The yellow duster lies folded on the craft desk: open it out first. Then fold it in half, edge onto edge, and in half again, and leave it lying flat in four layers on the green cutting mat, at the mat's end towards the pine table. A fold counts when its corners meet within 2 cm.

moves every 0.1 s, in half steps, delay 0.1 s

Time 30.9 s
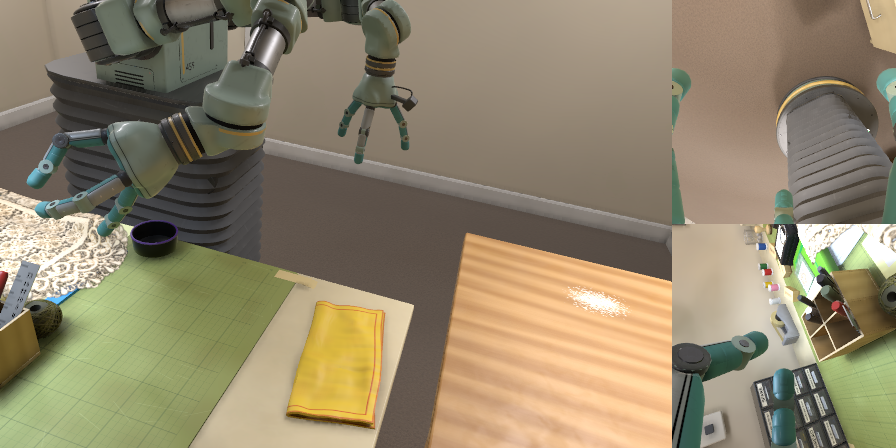C530 R427576379417536457550582472087t500477647i595555630m480511647e479521466 L527599506500600500471500404142t500582647i571459647m429459647e517537575

R660498417539382562500e519520535
R677524440544384562500e518518538
R686548467548388562500e517518536
R688572497553390562500e517522536
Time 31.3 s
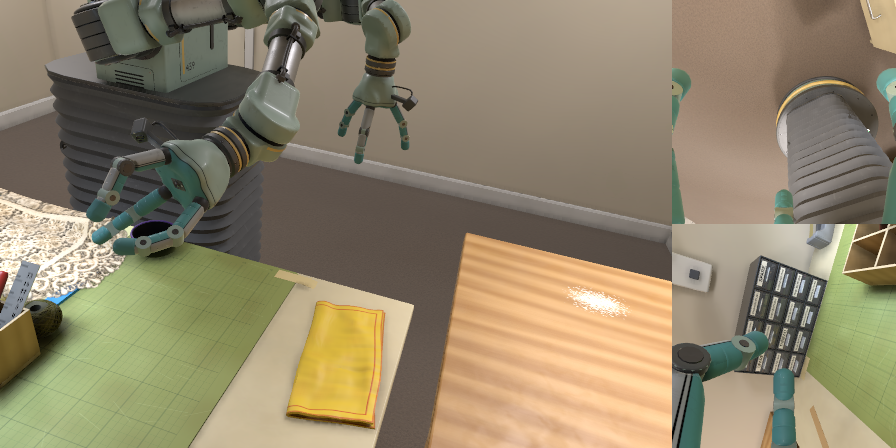C530 R453576364448527419523596517087t500477647i595555630m480511647e482523472 L527598506500600500471500404142t500582647i571459647m429459647e517537575

R684592524558392565500e517524534
R672606547561394563500e513520531
R649608561561404561500e511522521
R620600562558416556500e509524511
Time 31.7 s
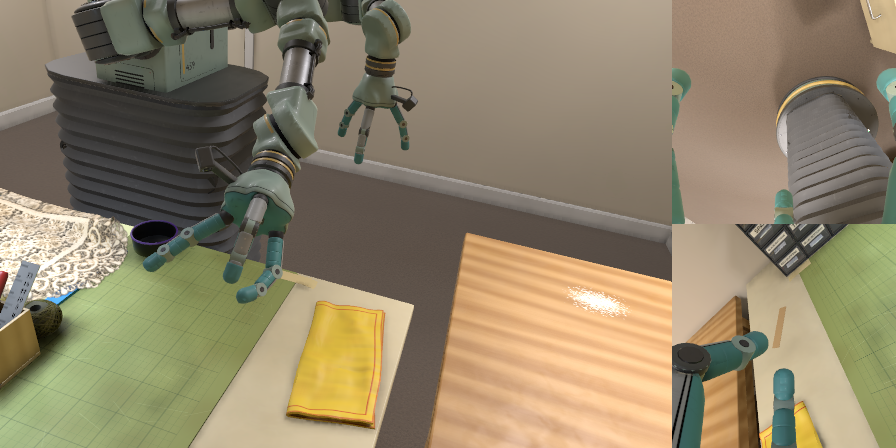C530 R484591366488544411471584545087t500477647i595555630m480511647e485526477 L527599506500600500471500404142t500582647i571459647m429459647e517537575

R593582550552428550500e507528497
R571560533545440540500e505530487
R554538514537450532500e504534479
R547518498532458524500e503540471
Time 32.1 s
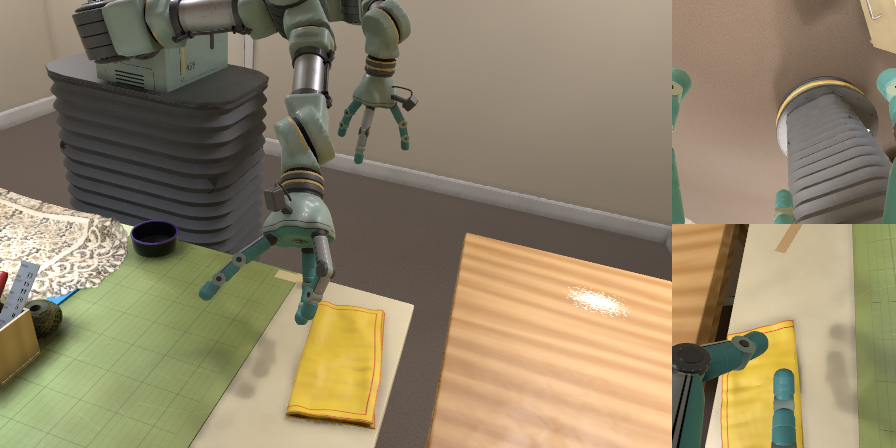C530 R500606374506567426433557547087t500477647i595555630m480511647e486529478 L527599506500600500471500404142t500582647i571459647m429459647e517537575

R544502486525462518500e501542467
R543492479521464515500e499544461
R545484479518464512500e497540456
R543480479517464510500e494542455
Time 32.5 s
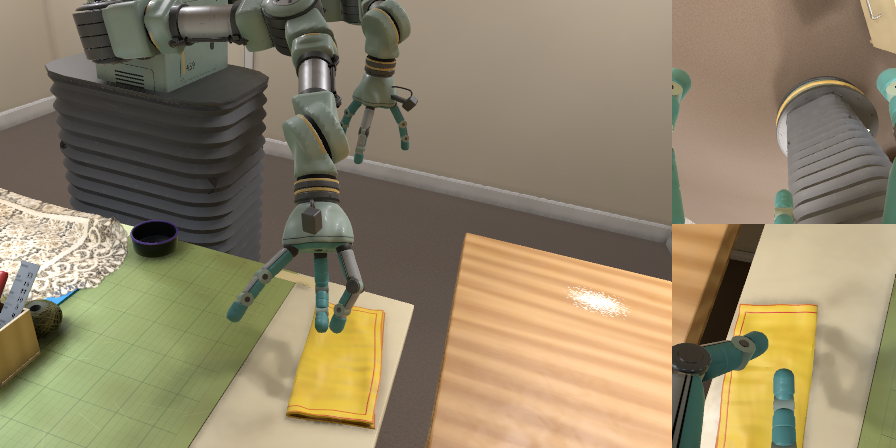C530 R508607372512578439418543538087t500477647i595555630m480511647e486535474 L527599506500600500471500404142t500582647i571459647m429459647e517537575

R543478484515464511500e492540456
R539480490514462512500e492542456
R536484498513462514500e491540458
R530486505513460516500e488536462
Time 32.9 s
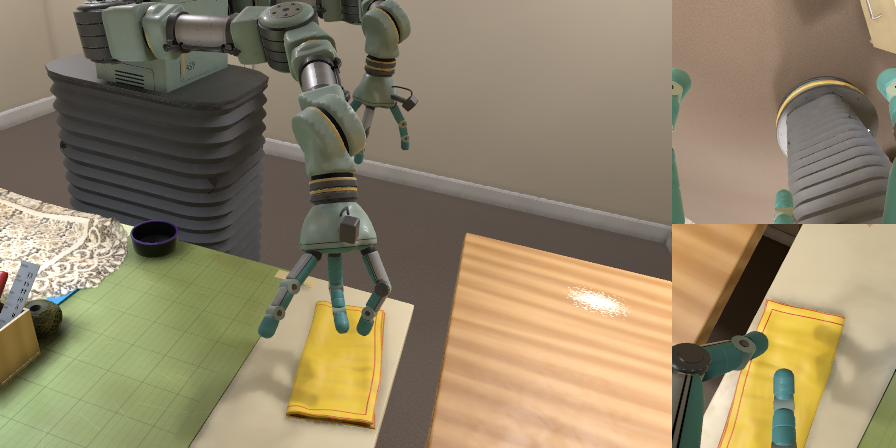C530 R515605369518584449409534524087t500477647i595555630m480511647e485541467 L527598506500600500471500404142t500582647i571459647m429459647e517537575

R525492509512462519500e487534460
R519496514511462521500e488536462
R514500518511462521500e487530464
R507502521512464523500e486534467
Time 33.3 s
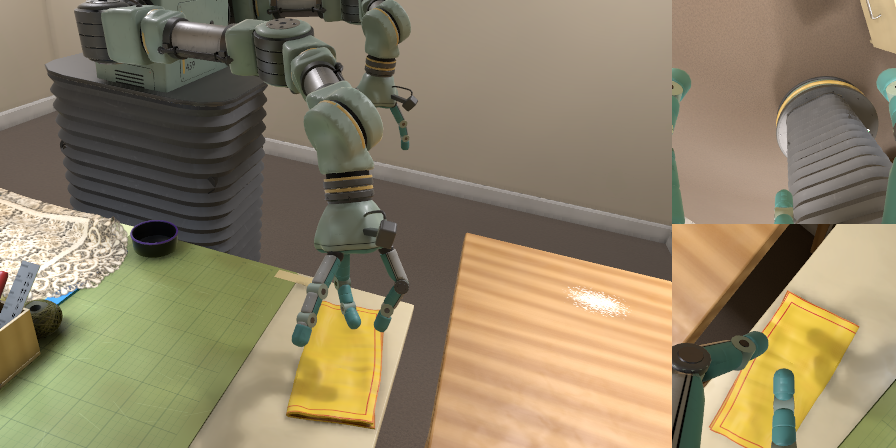C530 R520604371519589459403523506087t500477647i595555629m480511647e483545461 L527598506500600500471500404142t500582647i571459647m429459647e517537575

R503504523512466523500e485526465
R497508523510468524500e488528466
R495510524509468522500e488522472
R492510523509470522500e486522473
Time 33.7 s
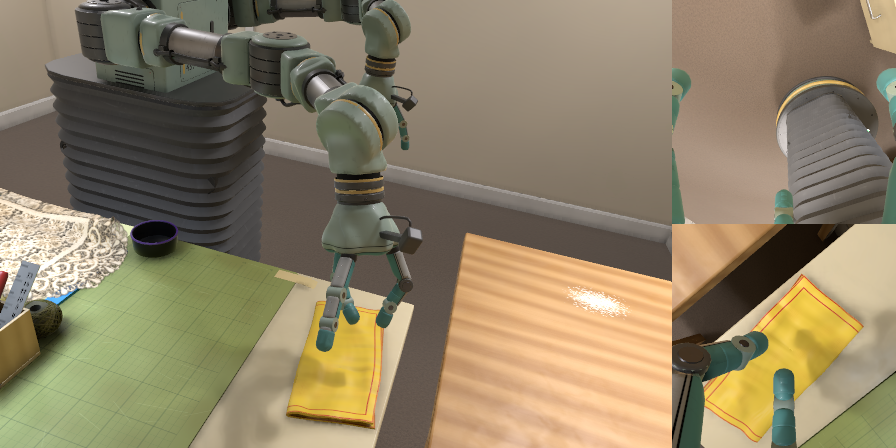C530 R521606374514594468401510488087t500477647i595555629m480511647e482549457 L527599506500600500471500404142t500582647i571459647m429459647e517537576

R490510522509472522500e486522473
R487510521509476520500e486518473
R486510519508478518500e488518477 Le500506496
R485508517507482517500e487516479
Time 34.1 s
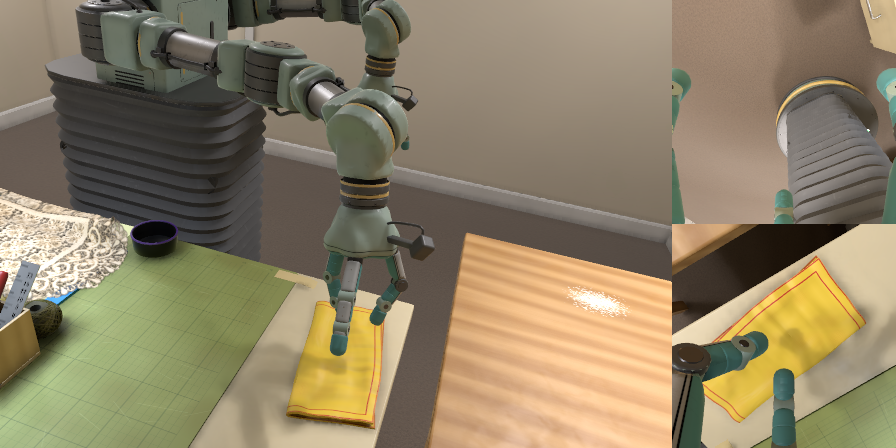C530 R519608377506597475404499473087t500477647i595555630m480511647e480553454 L527598506500600500471500404142t500582647i571459647m429459647e517537576

R485506517506484515500
R487506514505486513500
R488504514505488511500
R489502511502492510500
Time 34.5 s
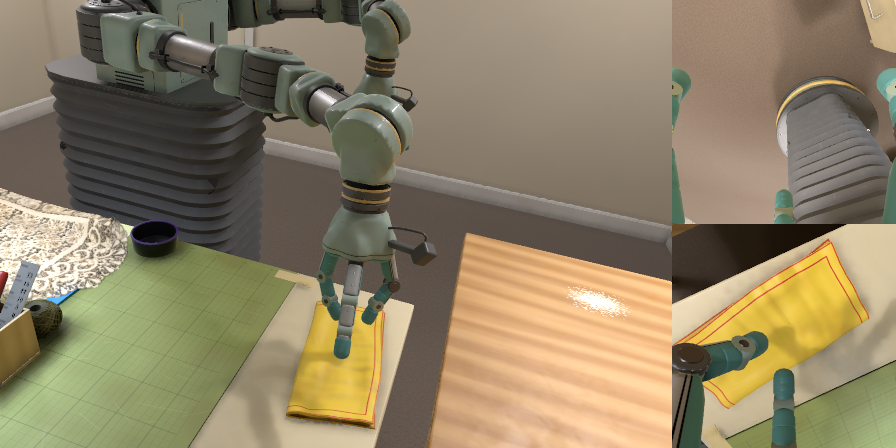C530 R517610379501598478407493464087t500477647i595555629m480511647e480554453 L527599506500600500471500404142t500582647i571459647m429459647e517538576

hold
R494498507502498504500
hold
hold
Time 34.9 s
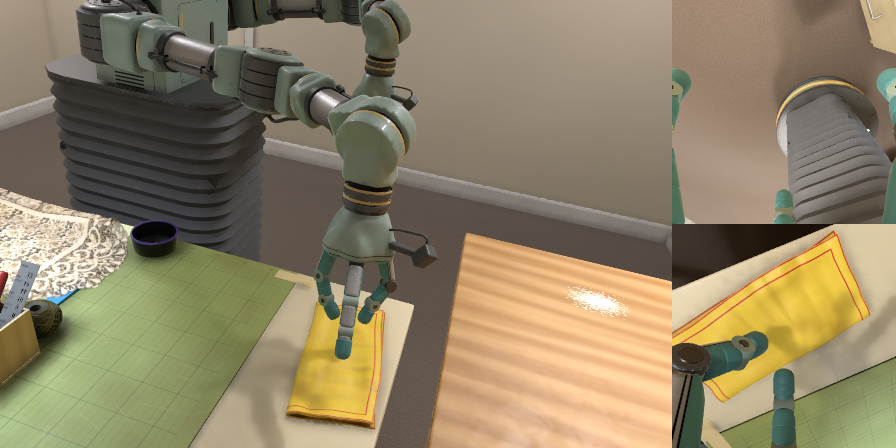C530 R517610380497598479408489461087t500477647i595555629m480511647e479555452 L527598506500600500471500404142t500582647i571459647m429459647e517538576

hold
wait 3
R493496505
hold
hold
